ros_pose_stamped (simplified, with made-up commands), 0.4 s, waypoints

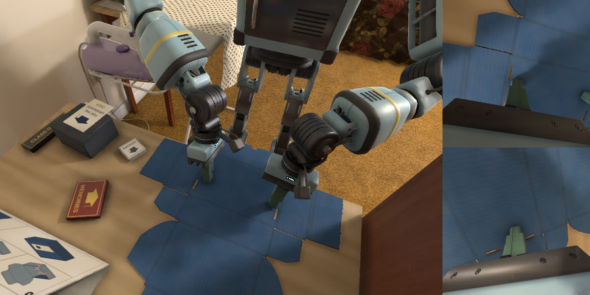R 519 -81 17, 27 12 -95, 96 -9 26, 0. L 529 100 17, 25 -12 -96, -6 -99 10, 0. Base. Camera 838 43 565, -60 -17 -78, -33 94 4
right_pose: {position: {x: 0.5194, y: -0.0810, z: 0.0166}, orientation: {x: 0.726, y: 0.671, z: 0.142, w: 0.048}}
right_gripper: {position: 0.0000}
left_pose: {position: {x: 0.5290, y: 0.0996, z: 0.0174}, orientation: {x: 0.990, y: -0.025, z: 0.129, w: 0.056}}
left_gripper: {position: 0.0000}
base: {forward: 0.0000, left: 0.0000, turn_left: 0.000}

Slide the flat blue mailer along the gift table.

right_pose: {position: {x: 0.4648, y: -0.0786, z: 0.0057}, orientation: {x: 0.727, y: 0.672, z: 0.131, w: 0.042}}
right_gripper: {position: 0.0001}
left_pose: {position: {x: 0.4722, y: 0.1031, z: 0.0067}, orientation: {x: 0.991, y: -0.024, z: 0.116, w: 0.055}}
base: {forward: 0.0002, left: 0.0000, turn_left: 0.000}
